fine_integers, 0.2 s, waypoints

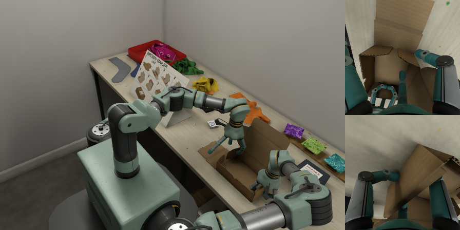R 589 -139 16, 7 12 -99, -1 99 12, 10, tips 0 -16 131, 8 7 131, -9 7 130. L 611 80 81, 0 -3 -100, 71 71 -2, 111, tips 0 39 147, 97 -56 128, -34 -20 147. Base. Camera -149 -433 984, 48 61 -63, 80 -60 3
58863,-13930,1559,-50,30693,1851,956,0,-1573,13109,812,724,13089,-920,730,13050,61060,7990,8138,11970,28939,-461,11093,0,3941,14660,9659,-5570,12797,-3414,-1984,14679,0,0,0

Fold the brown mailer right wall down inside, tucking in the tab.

58828,-13891,1524,-51,30693,1890,2153,0,-1752,13244,1775,930,13308,-1606,862,13291,61080,8031,5857,11957,28923,-447,11125,0,3928,14706,9682,-5525,12753,-3442,-1925,14671,10,-7,0
